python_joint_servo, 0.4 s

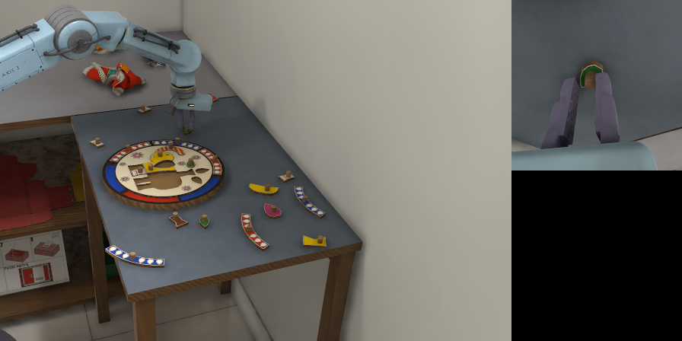R joints -12 65 8 55 -29 72 -65, 719 177 31, -1 -1 -100, -91 42 0, 18. Torso joints 496. Base. Camera 292 -1278 831, 35 77 -53, 92 -38 6
arm.servo_j([-0.203, 1.127, 0.148, 0.961, -0.510, 1.260, -1.136])
arm.gripper.move(0.018)
torso.move(0.496)
base.move(0.000, 0.000, 0.000)

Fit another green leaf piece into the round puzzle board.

arm.servo_j([-0.200, 1.139, 0.153, 0.957, -0.504, 1.252, -1.138])
